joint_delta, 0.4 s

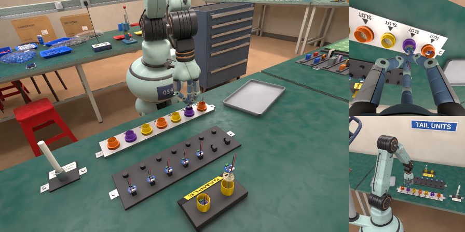R joints 15 12 125 6 32 -94, 353 -98 83, 2 1 -100, 28 96 1, 0, tips 0 -7 146, 8 4 147, -7 4 146. Torso joints 227. Base. Camera 853 -441 439, -72 40 -57, 54 84 -9

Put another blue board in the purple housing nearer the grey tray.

R500523505504473495499t500501500i498499499m502499499 B500500500
